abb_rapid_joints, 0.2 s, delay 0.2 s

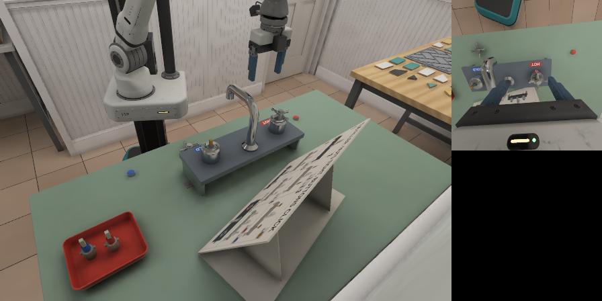R joints -50 25 75 0 79 26, 428 445 1083, 1 0 -100, -42 91 0, 90. Torso joints 421. Camera 1096 201 1414, -72 15 -68, 16 99 5
MoveAbsJ [-50.5,25.3,75.1,-0.3,79.1,25.9], vmax, fine, tool0;
g_MoveTo 90.1;
Set_torso [421.0];

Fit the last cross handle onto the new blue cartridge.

MoveAbsJ [-46.5,11.8,93.8,-0.3,74.3,22.0], vmax, fine, tool0;
